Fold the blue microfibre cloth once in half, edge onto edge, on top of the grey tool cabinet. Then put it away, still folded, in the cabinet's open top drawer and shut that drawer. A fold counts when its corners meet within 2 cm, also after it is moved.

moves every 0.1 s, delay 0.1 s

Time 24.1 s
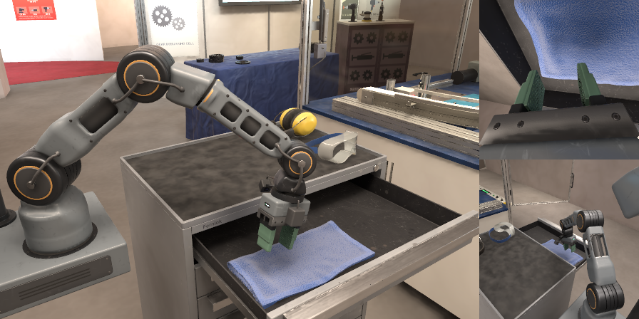C523 R519628431481597483582525551050e456537442

R530477490503499482500
R534479486502499482500
R536481483502499483500
R532485484502499485500
R525490486501500489500
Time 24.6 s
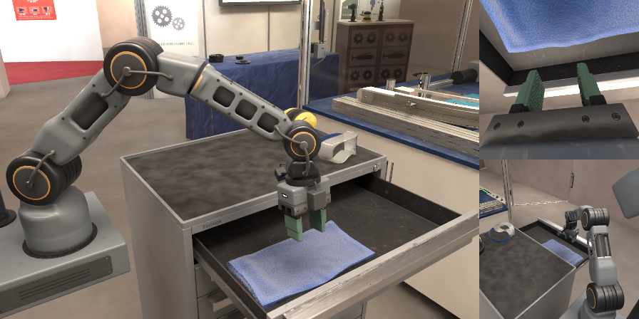C523 R535616425512598487585497553050e452533439

R514495492500500494500
hold
R500500500500500499500
hold
hold
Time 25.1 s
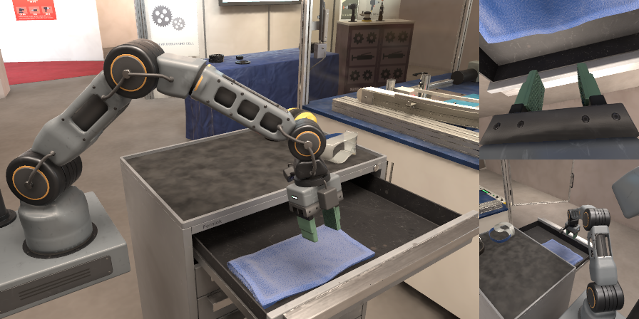C523 R540614422520597488584490553050e453534437

R504500490501500500493
R509501478502500499481
R513503467503500498500
R515504462504500498468
R516505460505499498500
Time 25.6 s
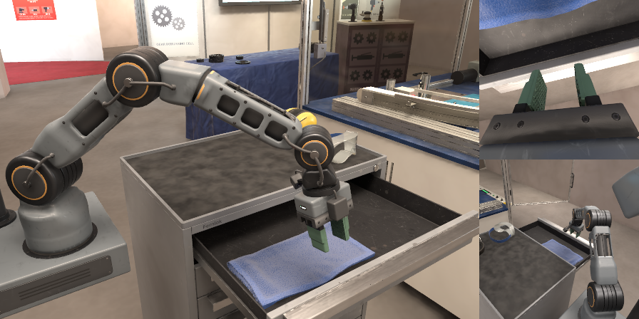C523 R544615412521597491584487552038e455537433

R517508461505499497500
R517511463505500497500
R517514466505500497482
R515520472504499498500
R512526479504499498500
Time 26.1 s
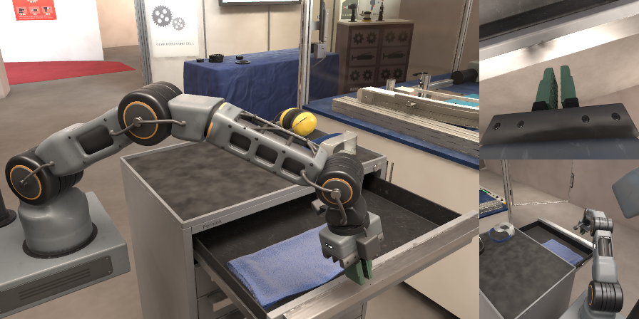C523 R553620393526597500583478552004e462551422

R508528487504500498500
R504527494503500499500
R499523501502500500500
R496518506502499501500
R492510512502499502500
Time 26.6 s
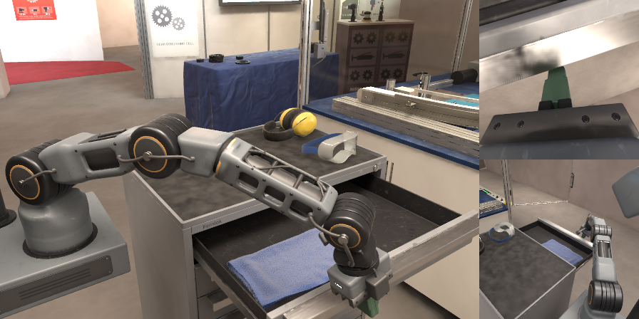C523 R555634388527596506582474551000e466564416

R489503518502499504500
R485500524502499505500
R483500528501499504500
R481499531501499505500
R478499535501499506500
